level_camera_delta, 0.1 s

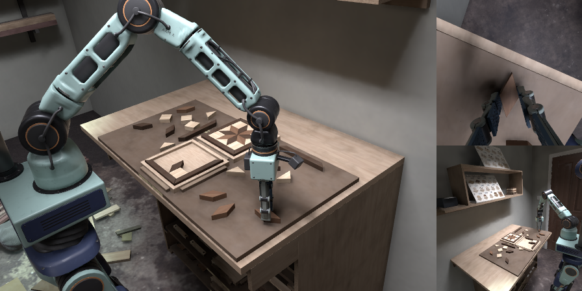R 64 686 827, -1 100 -1, -25 -1 -97, 30. Base. Camera 736, -5 50 86, 100 10 0

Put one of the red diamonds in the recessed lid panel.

R500496500500500500492 B500500500
